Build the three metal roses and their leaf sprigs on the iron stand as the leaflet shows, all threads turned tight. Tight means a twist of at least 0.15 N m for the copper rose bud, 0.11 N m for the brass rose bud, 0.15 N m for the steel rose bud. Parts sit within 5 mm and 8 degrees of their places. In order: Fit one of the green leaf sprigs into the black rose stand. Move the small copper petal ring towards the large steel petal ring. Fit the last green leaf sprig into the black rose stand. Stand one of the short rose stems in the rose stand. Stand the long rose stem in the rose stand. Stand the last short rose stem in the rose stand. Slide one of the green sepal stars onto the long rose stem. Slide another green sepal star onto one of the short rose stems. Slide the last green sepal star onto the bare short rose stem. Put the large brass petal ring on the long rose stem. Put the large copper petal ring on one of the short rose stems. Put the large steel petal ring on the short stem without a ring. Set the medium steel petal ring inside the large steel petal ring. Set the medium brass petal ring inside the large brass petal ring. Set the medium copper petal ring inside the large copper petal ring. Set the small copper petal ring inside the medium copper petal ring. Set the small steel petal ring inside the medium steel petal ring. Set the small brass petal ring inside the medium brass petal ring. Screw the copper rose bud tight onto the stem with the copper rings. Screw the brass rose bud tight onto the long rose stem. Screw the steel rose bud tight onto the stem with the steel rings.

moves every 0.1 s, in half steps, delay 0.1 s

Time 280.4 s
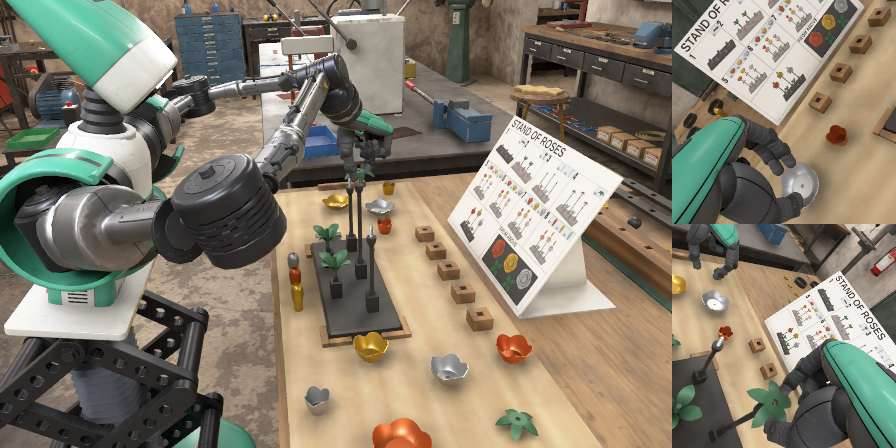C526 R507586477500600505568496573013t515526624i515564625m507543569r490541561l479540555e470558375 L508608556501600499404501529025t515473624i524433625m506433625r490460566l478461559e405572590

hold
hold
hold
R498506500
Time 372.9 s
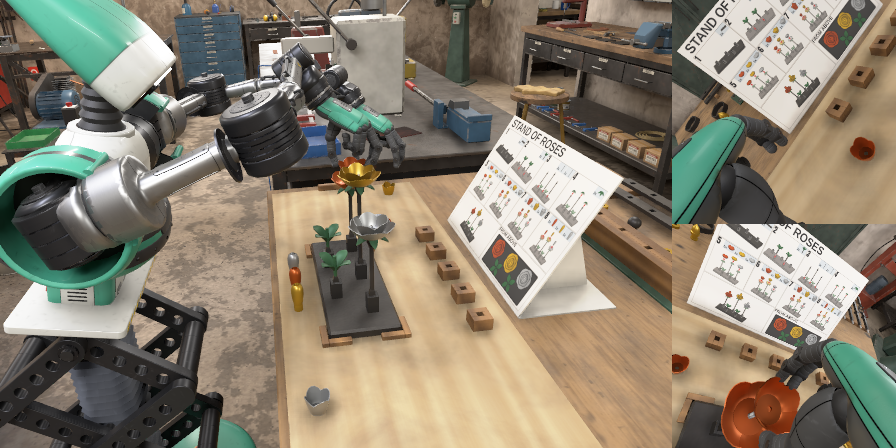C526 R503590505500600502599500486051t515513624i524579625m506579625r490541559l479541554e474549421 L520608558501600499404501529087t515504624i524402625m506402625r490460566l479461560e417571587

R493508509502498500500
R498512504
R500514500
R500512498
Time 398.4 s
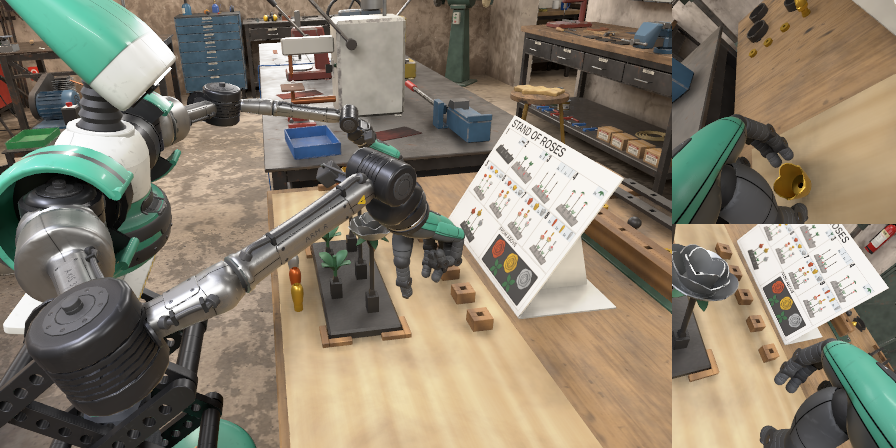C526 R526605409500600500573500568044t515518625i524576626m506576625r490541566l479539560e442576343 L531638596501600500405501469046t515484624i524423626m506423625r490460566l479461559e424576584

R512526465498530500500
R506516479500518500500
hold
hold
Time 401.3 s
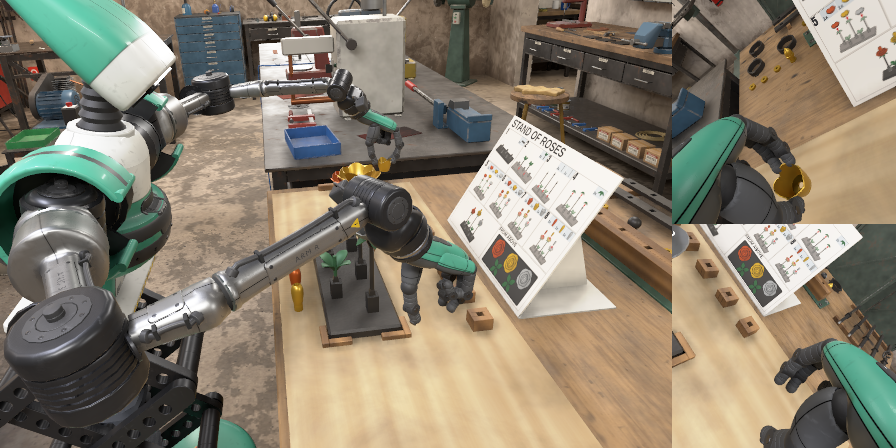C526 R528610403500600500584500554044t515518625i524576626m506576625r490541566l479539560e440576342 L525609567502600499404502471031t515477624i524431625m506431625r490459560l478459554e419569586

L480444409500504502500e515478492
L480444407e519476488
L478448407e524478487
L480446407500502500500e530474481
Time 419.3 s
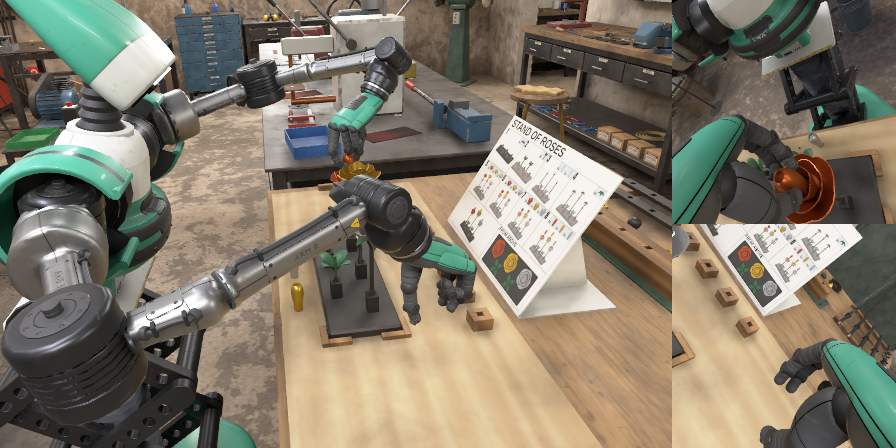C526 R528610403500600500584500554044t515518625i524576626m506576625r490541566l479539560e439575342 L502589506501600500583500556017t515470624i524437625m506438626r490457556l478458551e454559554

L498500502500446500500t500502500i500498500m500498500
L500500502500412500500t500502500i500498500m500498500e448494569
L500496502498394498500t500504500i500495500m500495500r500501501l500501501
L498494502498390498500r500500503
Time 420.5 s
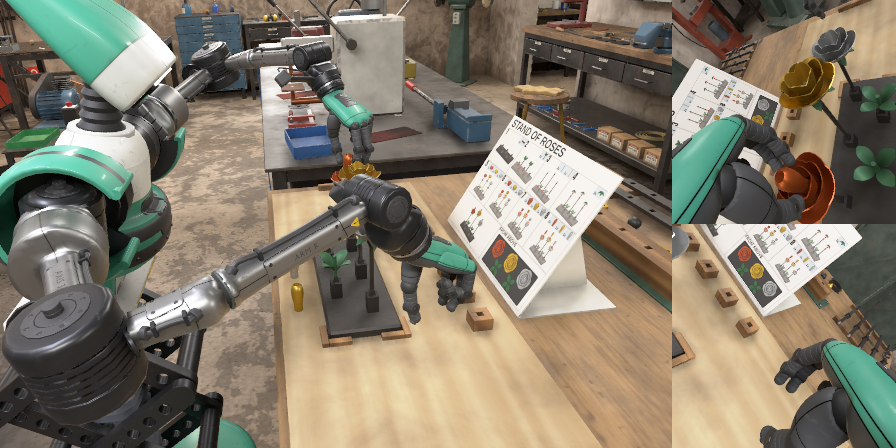C526 R528609403500600500584500554044t515518625i524576626m506576625r490541566l479539560e439575342 L502589506500600499415500552029t515475624i523431625m506431626r490460564l478460557e424550579

L502496500500390498500e521442460
L500496500500390498500
L500496500502390498500
L500496500502390498500e551442417
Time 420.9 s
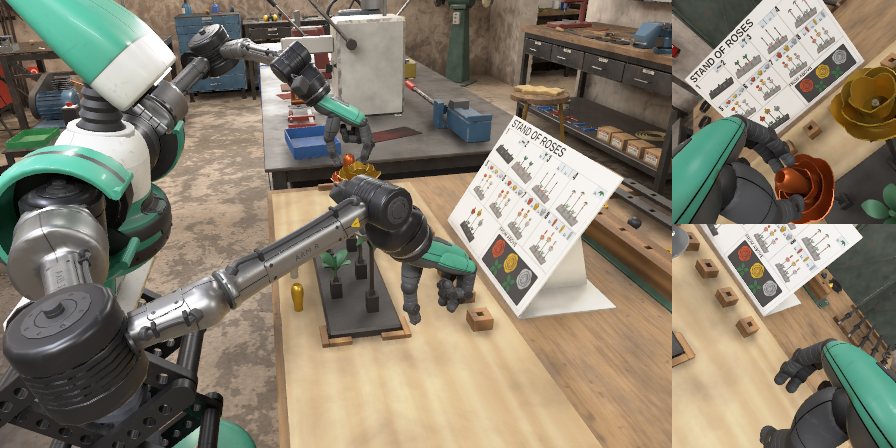C526 R528610403500600500584500554044t515518625i524576626m506576625r490541566l479539560e439575342 L502589506500600498403500478029t515475624i523431625m506431626r490460566l478460559e430539570

L502496500502390500500
L500496500502390500500l501501501e553460405
L500498500502390500500
L498498500502390500500e543476406
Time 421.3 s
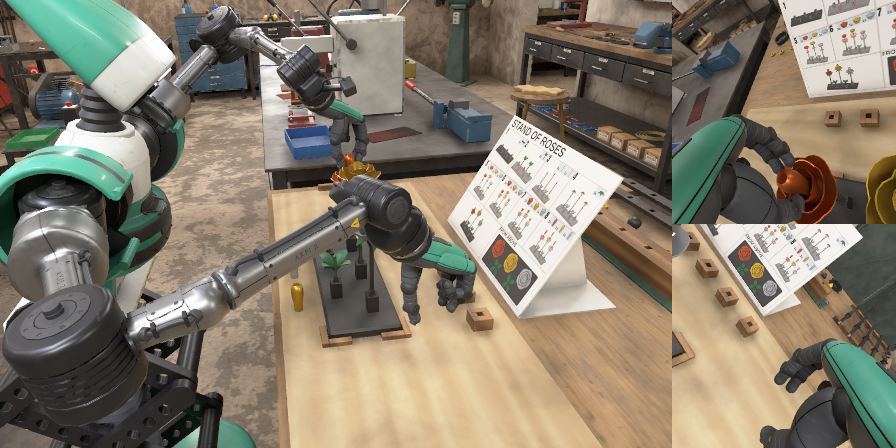C526 R528610403500600500584500554044t515518625i524576626m506576625r490541566l479539560e439575342 L502589506501600498446499416029t515475624i523431625m506431626r490460566l479461560e440531552

L498498500502390502500e534480407
L500494498502398500500e522480412
L500496498502434500500
hold
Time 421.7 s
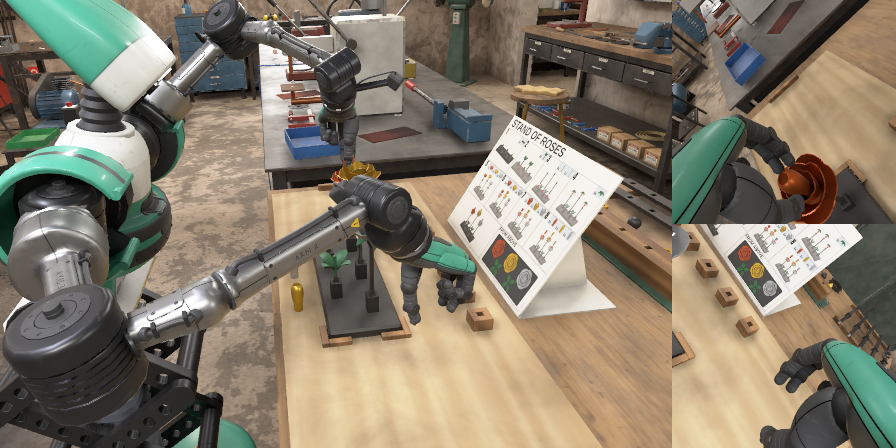C526 R528610403500600500584500554044t515518625i524576626m506576625r490541566l479539560e439576342 L502589506501600499517499401029t515475624i523431625m506431626r490460566l479461560e445527537

L498500502500496502500e499496494
hold
hold
L500500500500502500500t500497500i500502500m500504500
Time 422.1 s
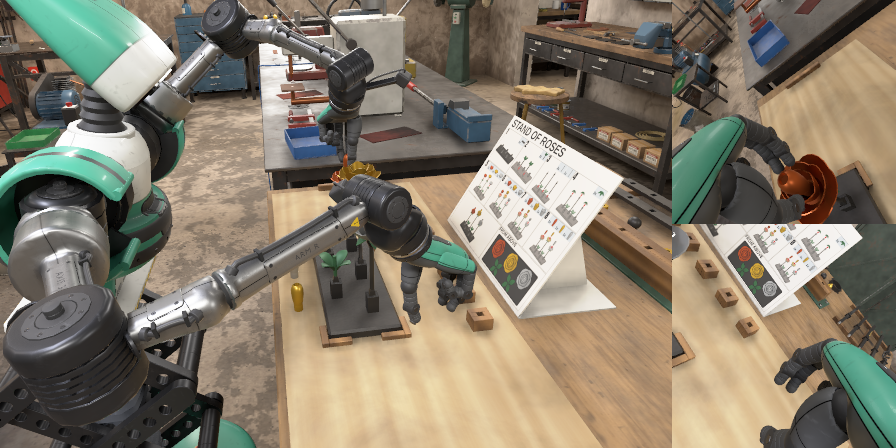C526 R528609403500600500584500554044t515518625i524576626m506576625r490541566l479539560e439576342 L502588506501600499522499402029t515475624i523431625m506431626r490460566l479461560e445527536

Lt500495500i500504500m500506500
L500498502500504500500t500495500i500504500m500506500
L500498502500506500500t500495500i500504500m500505499
L500498500500512500500t499500500i500504500
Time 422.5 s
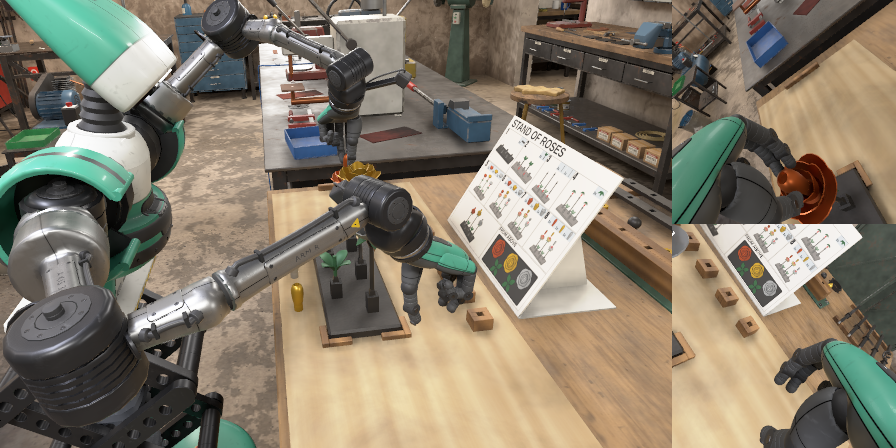C526 R528610403500600500584500554044t515518625i524576626m506576625r490541566l479539560e439576342 L502588506501600499520499402020t515471625i523435625m506437626r490460566l479461560e445527536

L500500500500522500500t500494498i500502499m500504498r500499500
L498500500500554500500t502481494i499507498m499509496r500499498l500500498
L500498500500584500500t503470488i498511496m499513494r500500497e466488553
L498498500500602500500i498512496r500500497l501500497
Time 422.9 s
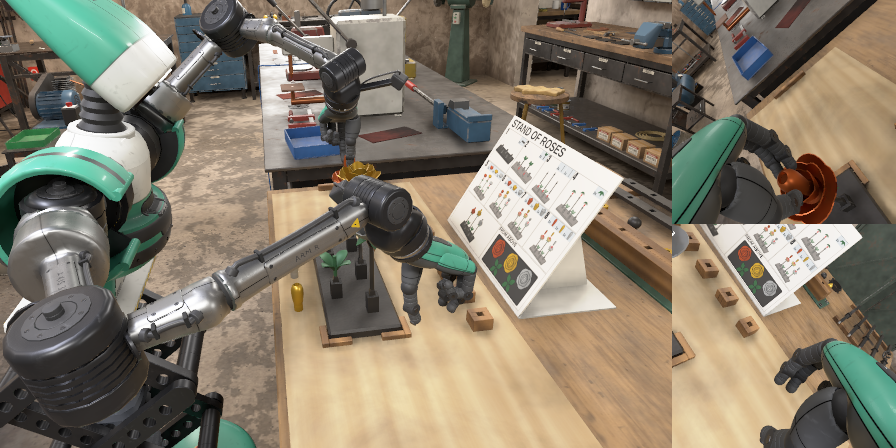C526 R529610403500600500584500554044t515518625i524576626m506576625r490541566l479539560e439576342 L502589506500600499492499400016t516469624i523437625m506439625r490460564l479461559e441526542

L498498500500604500500t501474490i498513496r500500497
L498498500500604500500t501476491i499513496r500500497l501499497e461532594
L500498500500604500500t500477491i499512496m500512495r500500497
L500498500500604500500t500479493i499511497m500510496r500500497l500500498
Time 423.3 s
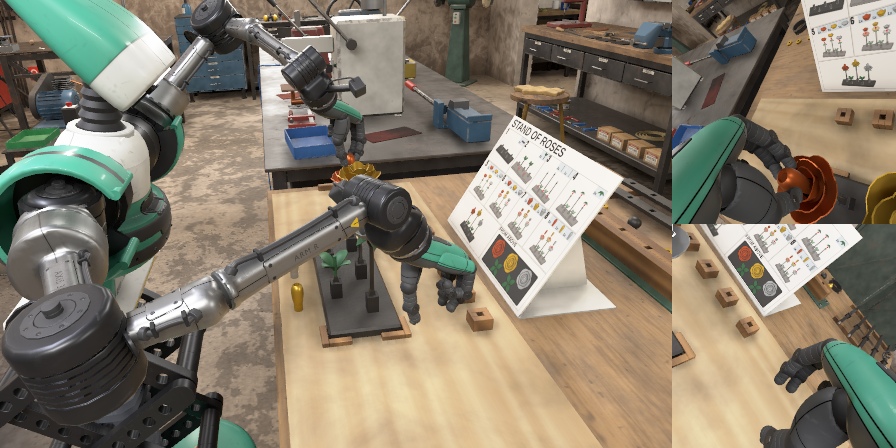C526 R528610403500600500584500555044t515518625i524576626m506576625r490541566l479539560e439576342 L502589506500600500427500432015t516468624i524437625m506439625r490460561l479461555e433531560

L500498500498604500500t500481493i498509497r500499497l500500498
L500498500498604500500t499482494m500509496l500500498e455560576
L500498500498604500500t499484495i499508498m500508497l500499498
L500500500500604500500t499485495r499499499
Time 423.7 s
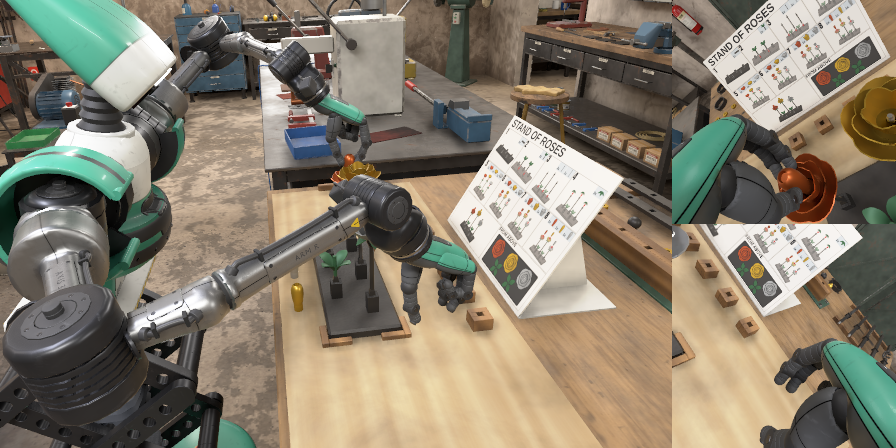C526 R528610403500600500584500554044t515518625i524576626m506576625r490541566l479539560e439576342 L502588506501600500400501500016t516469624i523437625m506439625r491459558l479460553e425542575

L500500502500604500500i499507498r499499499l500499499e487548531
L500500500498604502500t499485495m500507497l500499499
L500500500498604502500t499486496r500499499
L500500500498604502500l500499499
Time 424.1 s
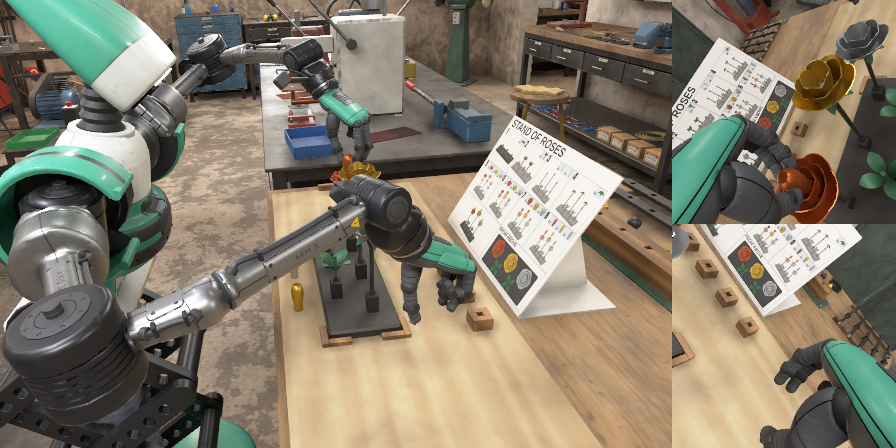C526 R528609403500600500584500554044t515518625i524576626m506576625r490541566l479539560e439575342 L502588506501600501426500567016t516469624i524437625m507439625r490458557l478459551e425552579

L500498500498606502500r500499499e551526479
L500498498500606502500
L498498498500606502500e570512453
L498500498500606502500
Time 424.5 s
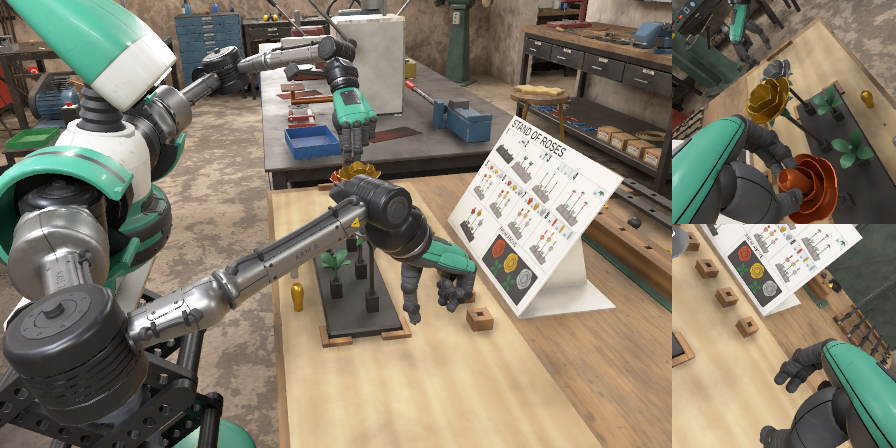C526 R528610403500600500584500554044t515518625i524576626m506576625r490541566l479539560e439575342 L503588506502600500491500600016t516469624i523437625m507439625r490457556l478458551e436556573

L498500498500606502500e576502430
L498498498502606502500
L498498498502598502500e559494424
L498498498502564502500
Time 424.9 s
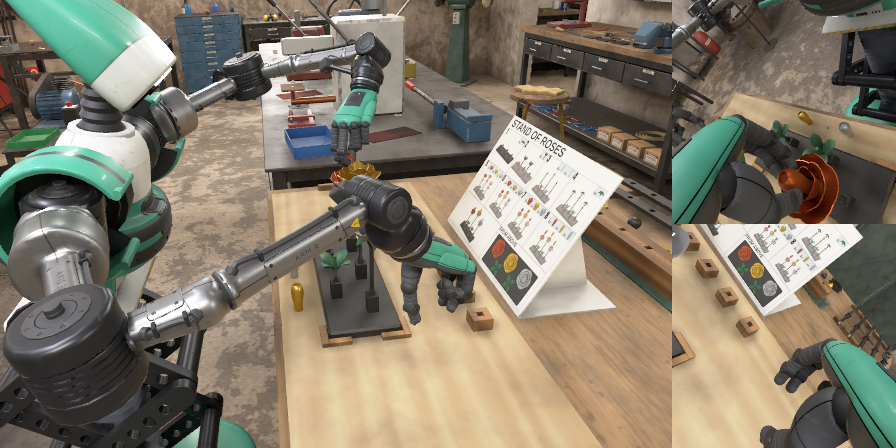C526 R528610403500600500584500554044t515518625i524576626m506576625r490541566l479539560e439576342 L503588506502600499561499579016t516469624i523437625m507439625r490457556l478458551e450556560

L498498500502526502500
hold
hold
hold
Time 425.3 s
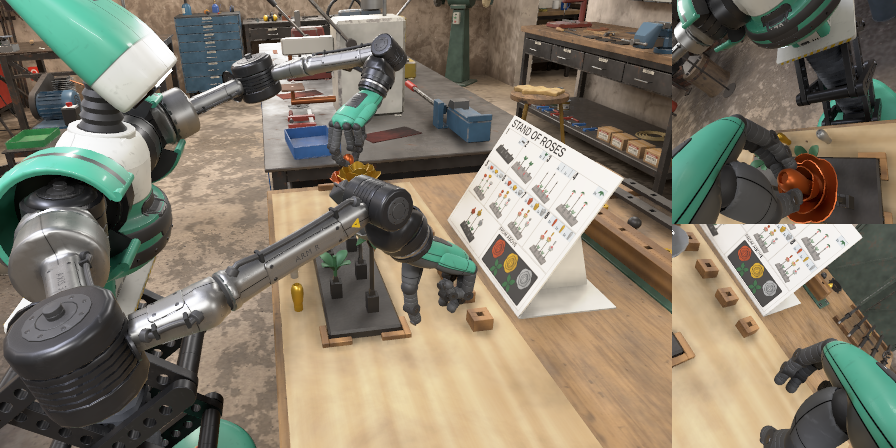C526 R528609403500600500584500554044t515518625i524576626m506576625r490541566l479539560e439576342 L502588506501600499575500566016t516469624i523437625m507439625r490457556l478458551e452556557

L498498498
L498498498500498500500t499493498i500503499m500503499
L498498500500496500500t500499500i500500501m500501500
L500498502500492500500t500501500i500499500m500499500
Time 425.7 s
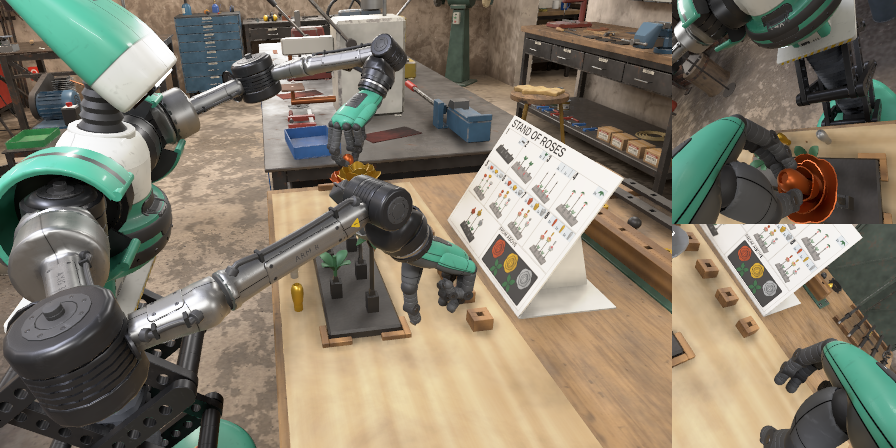C526 R528610403500600500584500554044t515518625i524576626m506576625r490541566l479539560e439576342 L502588506501600499574500567017t516470624i524437625m507439625r490457556l478458551e452556557

L500498500500488500500t500501500i500498500m500498500e491496509
L500500500500466500500t500502499i500498499m500498499
L498500500500432500500t500502500i500497500m500497500e458492554
L498500502500406500500t500504500i500496500m500494500r500501504l500501503
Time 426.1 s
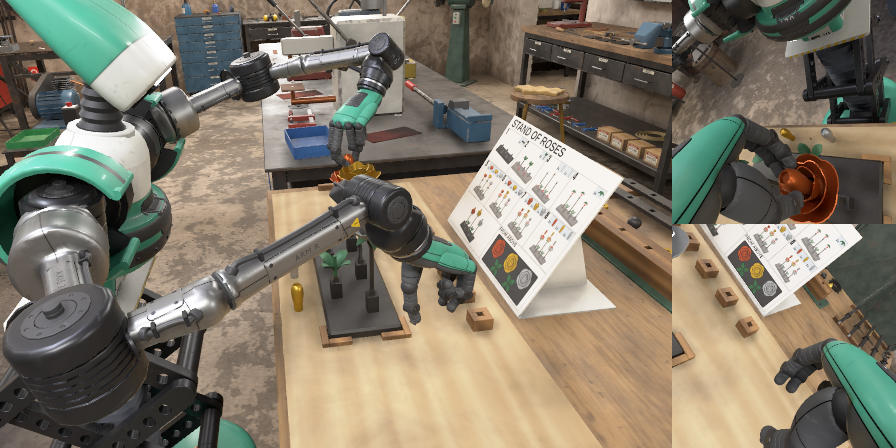C526 R528610403500600500584500554044t515518625i524576626m506576625r490541566l479539560e439575342 L503588506501600500561500579022t516472624i524435625m507436625r490457556l478458551e448555562

L500498502498396500500
L500498502498394498500t500502500r500502506l501502506e426492564
L500498500498394498500r500501504l500501503
L498498500498396498500r500500504l500500503
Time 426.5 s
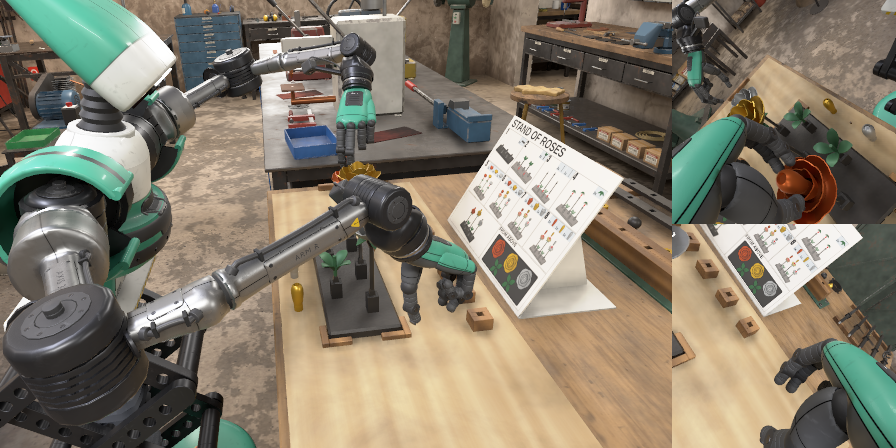C526 R528609403500600500584500554044t515518625i524576626m506576625r490541566l479539560e439575342 L503588506501600501493500600029t515475624i524431625m507431625r490459561l478460556e433554575

L498500500498396500500r500500502l500500502e438476529
L500500500498396498500r500500502
L500498500498396498500r500500502l501500501
L498498498500396498500r500500502l501500501
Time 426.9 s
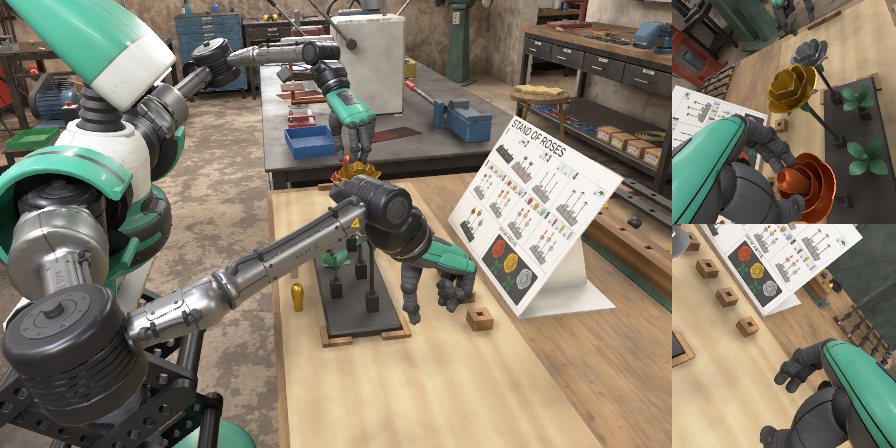C526 R528610403500600500584500554044t515518625i524576626m506576625r490541566l479539560e439575342 L503588506500600500428500569030t515476624i524431625m507431625r490459564l478460558e423548579

L500498498500396498500e495444475
L500500500500396498500l500501501
L500498500500396498500e532452451
L500500500502396500500
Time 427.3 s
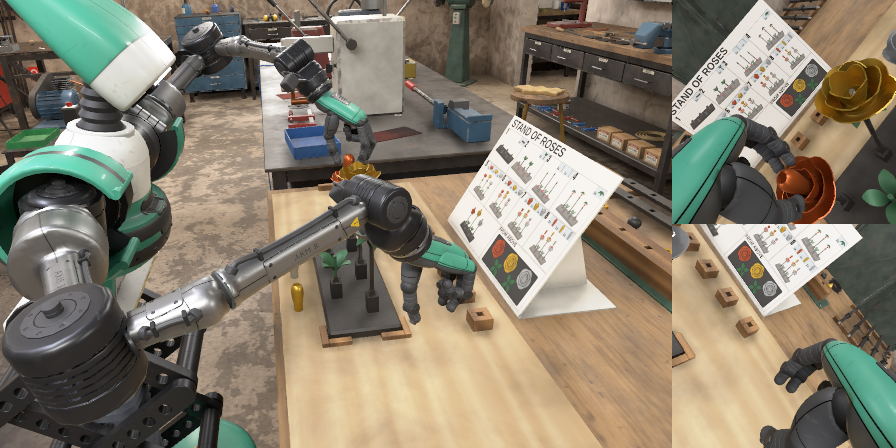C526 R528609403500600500584500554044t515518625i524576626m506576625r490541566l479539560e439575342 L502588506501600499400501503030t515476624i524431625m507431625r490459566l479461559e424538573

L502500500502396500500
L502498500502396500500e550448413
L500498500502394500500
L498498500502394500500e549468407
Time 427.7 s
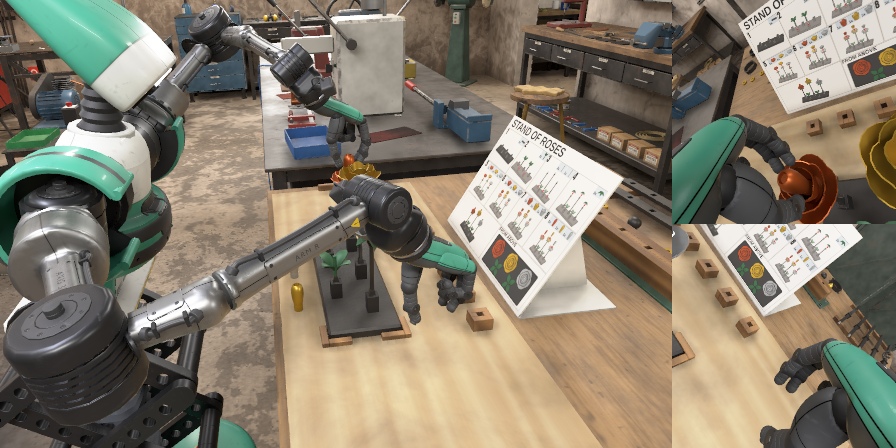C526 R528609403500600500584500554044t515518625i524576626m506576625r490541566l479539560e439575342 L503589506501600498424500435030t515476624i524431625m507431625r490459566l478461559e434529557

L498500500502396500500e544478408
L500500500502396500500e540486412
L500500500502396502500
L500500498500396502500e539512436
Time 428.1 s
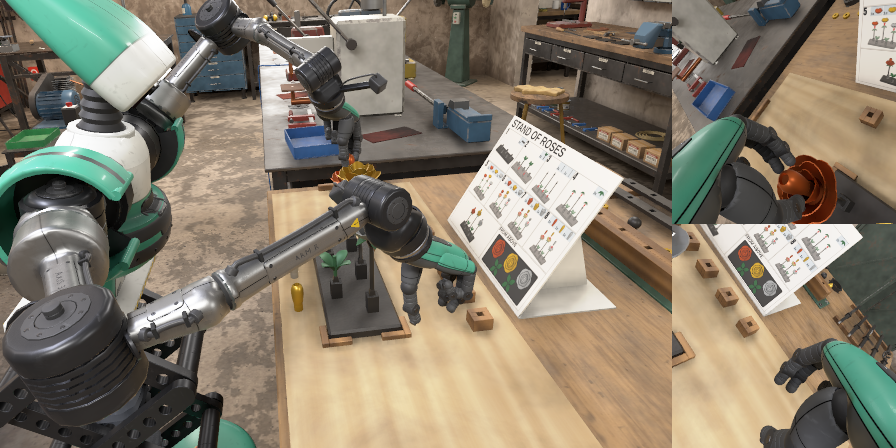C526 R528610403500600500584500554044t515518625i524576626m506576625r490541566l479539560e439576342 L502589506502600499488499401030t515476624i524431625m507431625r490459566l478461559e443526540

L498500498500398502500
L498500500500420500500
L500500500500458500500
hold
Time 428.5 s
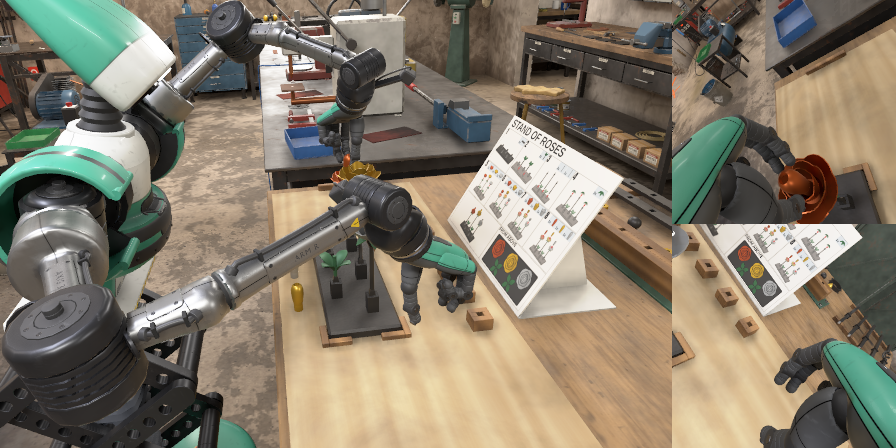C526 R528610403500600500584500554044t515518625i524576626m506576625r490541566l479539560e439575342 L502589506501600499549499413030t515476624i524431625m507431625r490459566l478461559e449530533

hold
hold
L500500502500502500500t500495500i500505500m500505500
hold
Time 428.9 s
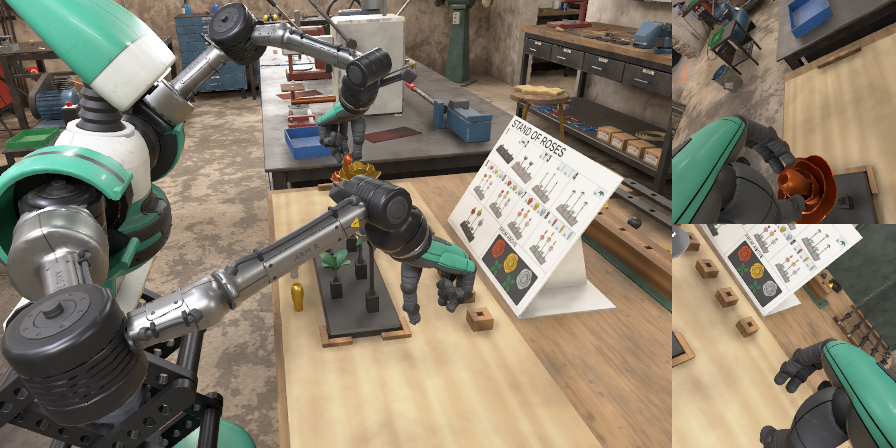C526 R528610403500600500584500554044t515518625i524576626m506576625r490541566l479539560e439575342 L502589506501600499551499414029t515476624i524431625m507431625r490459566l478461559e449530533

L500498502500504500500t500495500i500505500m500505500
L498498500500506500500t500495500i500505500m500505500
L498498500500512500500t500499500i500501500m499501500
L498500500500524500500t501487496i499505498m499505497r500500499l501500499
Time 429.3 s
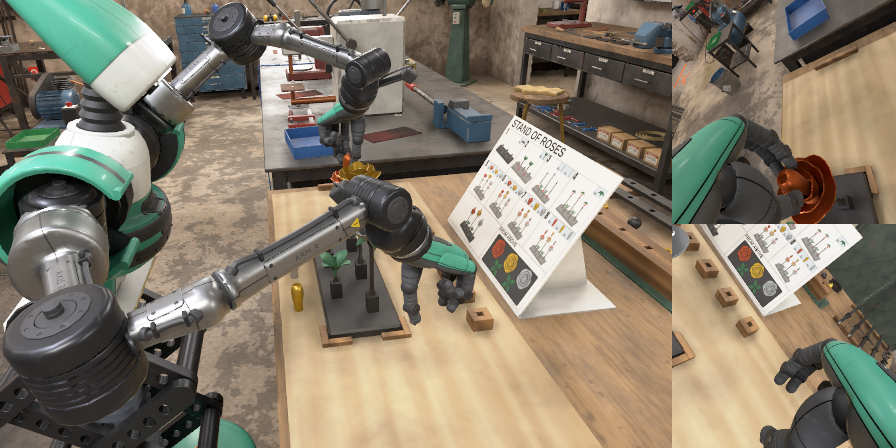C526 R528610403500600500584500554044t515518625i524576626m506576625r490541566l479539560e439575342 L502589506501600499548499412019t516471625i524437626m507437626r490459566l478461559e448530534

L500500500500556500500t502475490i498511496m499510495r500500497l501500497e480484518
L500500500500586500500t502474490i498512496m500511495
L500498500500604500500t501476491i498513496m500512495r500500497l501500497
L498498500500608500500t501477491r500500497e457486566
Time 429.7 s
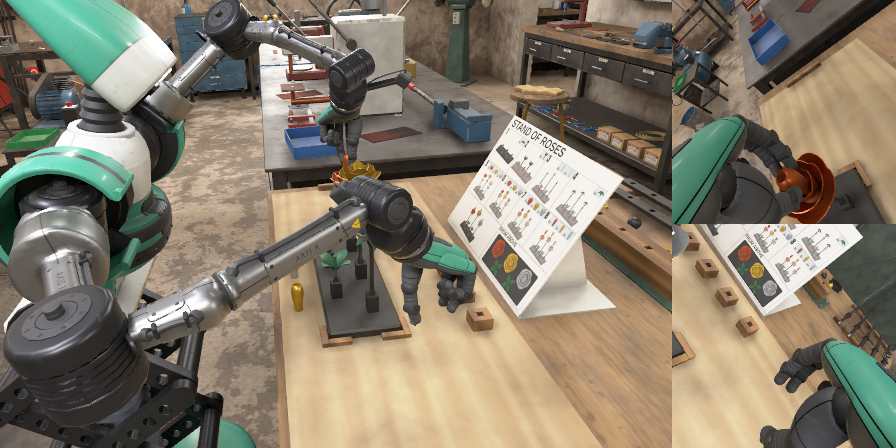C526 R528610403500600500584500555044t515518625i524576626m506576625r490541566l479539560e439576342 L503589506501600499504499400015t517468624i524437625m506438625r490460563l479461557e443527541

L498498502500608500500t500478492r500500497l500500498
L498498500500606500500t500479492i498511496m500510496r500500497l500500498
L500498500500606500500t500480493r500500497l500500498e461540596
L500498500500608500500t500482494i498510497m499509497l500499498
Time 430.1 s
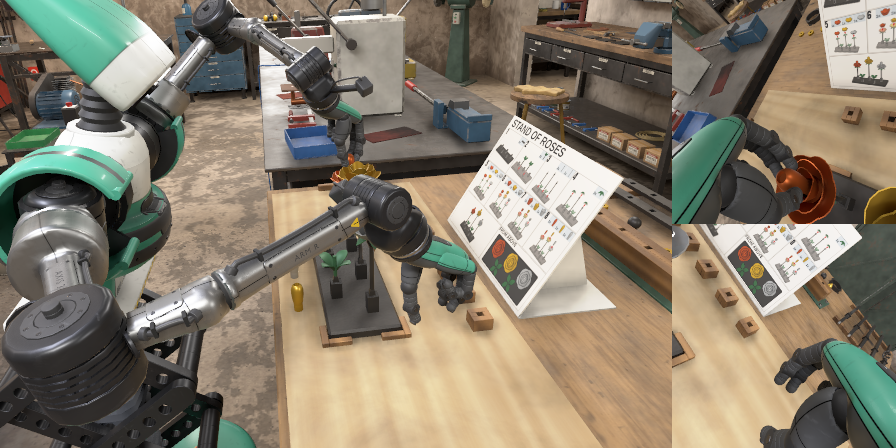C526 R528610403500600500584500554044t515518625i524576626m506576625r490541566l479539560e439575342 L502589505500600499434500425015t516468624i524438625m506438625r490460560l479461554e434529557

L500498502500608500500i498509497m499508497r500499498
L500498500498608500500t499483494l500499499
L500498500498606500500t499484494r499499498l500499499e458562570
L500500502498606500500t499484495i499508497m500507497r499499499
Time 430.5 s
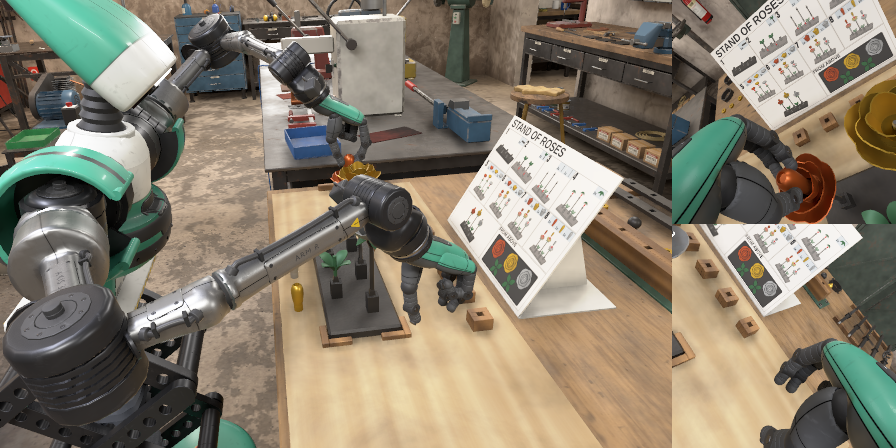C526 R528609403500600500584500554044t515518625i524576626m506576625r490541566l479539560e439575342 L502589505500600500400500493015t516468624i524438625m506438625r490459557l479460552e426542574

L500498502498608500500l500499499
L500498500498608500500t499483494i498509497m500508497r500498499
L502498500498608502500e513536507
L502498500498608502500
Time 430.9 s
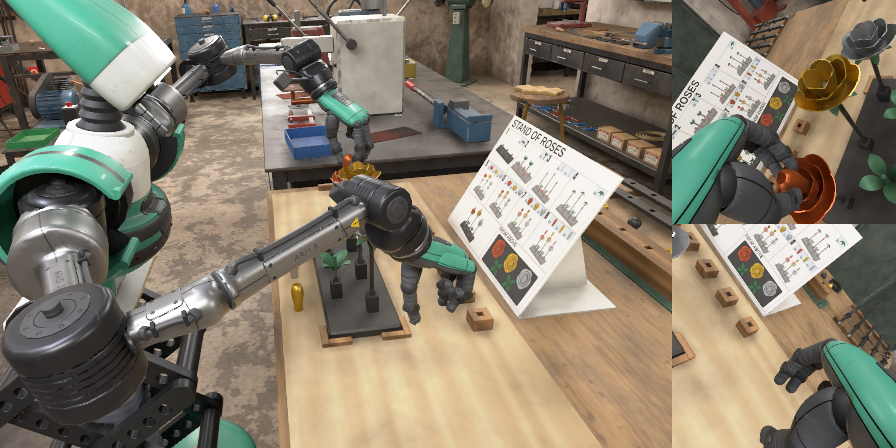C526 R528610403500600500584500554044t515518625i524576626m506576625r490541566l479539560e439575342 L502588506501600501423500564015t516468624i524438625m506438625r490457556l478459551e424552579

L500498500498608502500t500482494
L500498500498608502500
L500498498500608502500e570512453
L500498498500608502500
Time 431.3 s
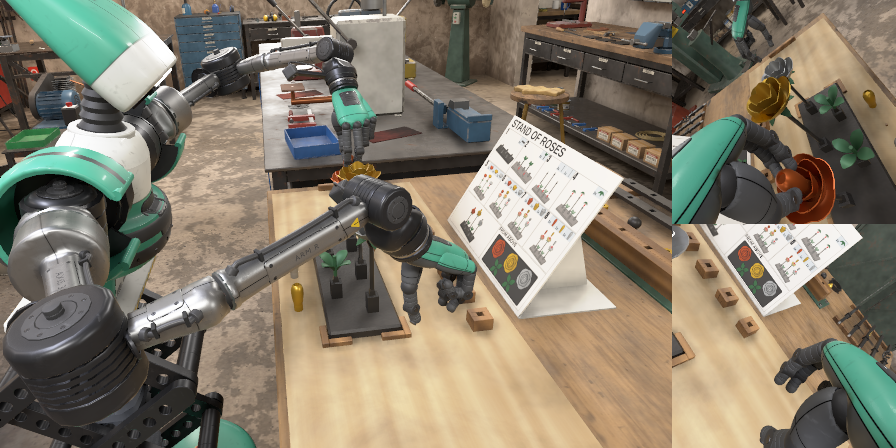C526 R528609403500600500584500554044t515518625i524576626m506576625r490541566l479539560e439576342 L503588506502600500488500599015t516468624i523438625m505438625r490457556l478459551e436556574

L498498498500608504500e576504430
L498498498500608504500
L498498496502608502500e566492415
L498498496502602502500
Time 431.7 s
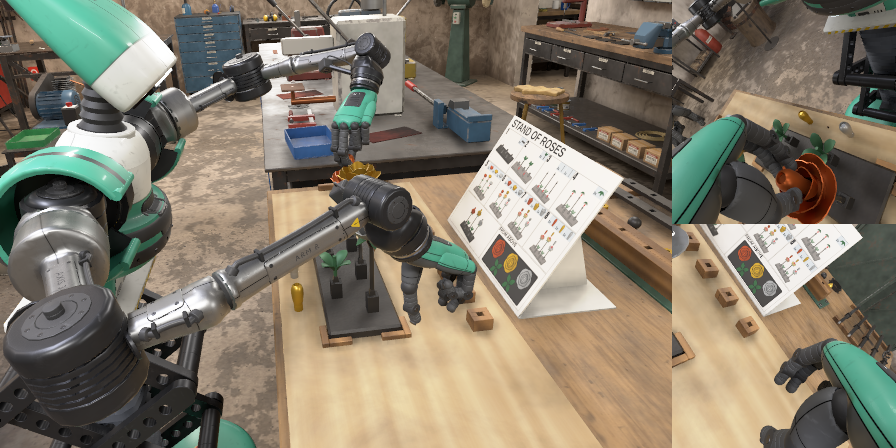C526 R528610403500600500584500554044t515518625i524576626m506576625r490541566l479539560e439576342 L503589506502600499560500580015t516468624i523438625m505438625r490457556l478459551e450557560

L498498498502566502500e532492445
L498498498502528504500
L498498500502506502500t499482493
hold
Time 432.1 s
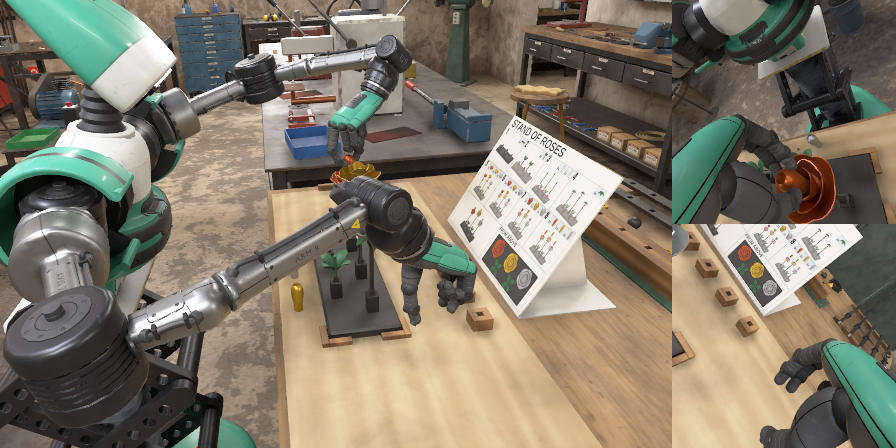C526 R528610403500600500584500554044t515518625i524576626m506576625r490541566l479539560e439576342 L503589505501600499586500550015t516468624i523438625m505438625r490457556l478459551e455556552

Lt499486496i499507498m500506497
L498498500500498500500t500495499i500502499m500502499
L498498502500494500500t500501500i500499500m500499500
L498498502500488500500t500501500m500499500
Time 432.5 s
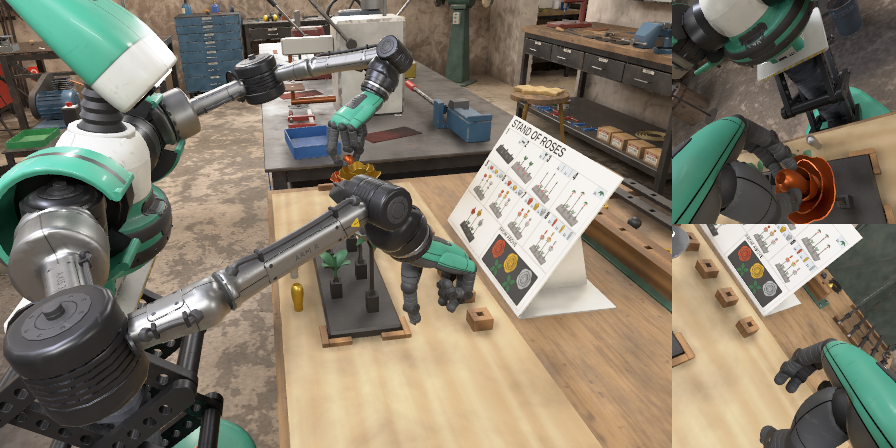C526 R528610403500600500584500554044t515518625i524576626m506576625r490541566l479539560e439576342 L502589506501600499586500551017t515469624i524437625m505437625r490457556l478459551e454556553

L500498500500478500500t500502500i500498500m500498500
L500498500500448500500t500502500i500497500m500498500e476498538
L500500500500414500500t500503500i500496500m500496500
L498498502500396500500t500503500r500501501l500501501e437494580
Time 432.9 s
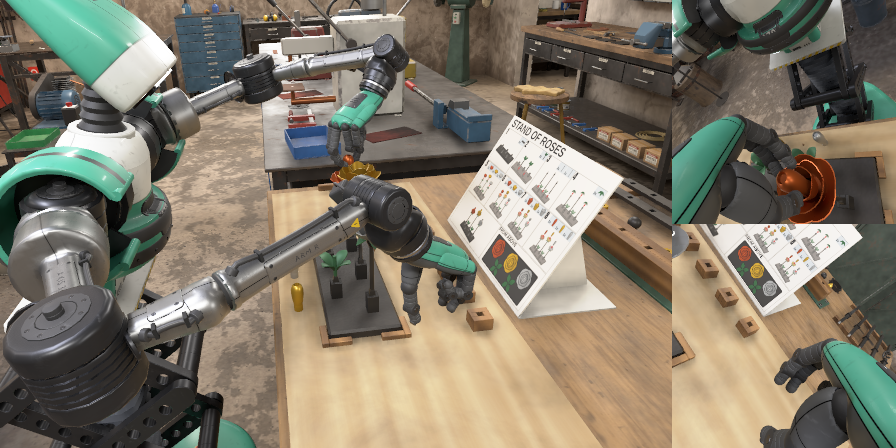C526 R529610403500600500584500554044t515518625i524576626m506576625r490541566l479539560e439575342 L503588506501600500569499572023t515472624i524434625m505435625r490457556l478459551e449556560

L498500502498392500500r500500503l501502503
L500498500498392500500m501499500r500502506l501502505e424492570
L500500500498392498500t500501500i500499500r500501503
L500498500498392498500r500503504e424484550
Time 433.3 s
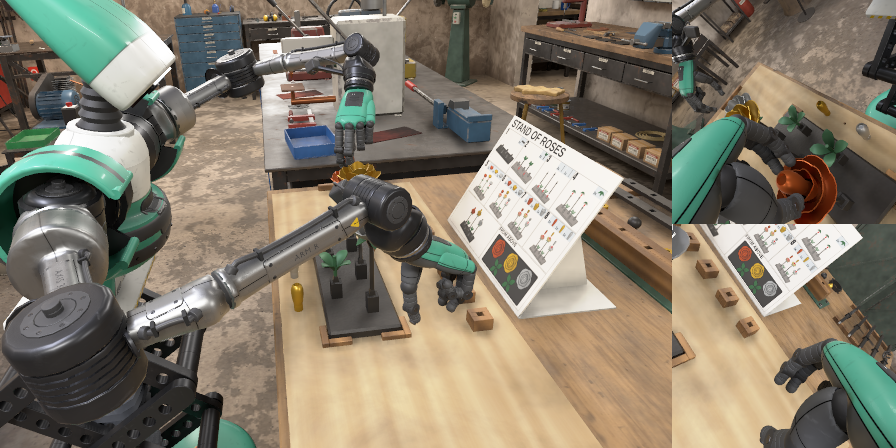C526 R528610403500600500584500555044t515518625i524576626m506576625r490541566l479539560e439575342 L503589506500600501500499600027t515474624i524432625m506432625r490458561l479461555e435554574

L498498500498392498500r500502504l500500502
L498498500498392498500
L498498500498394498500l500500502e457464509
L500498500498394498500r500499501
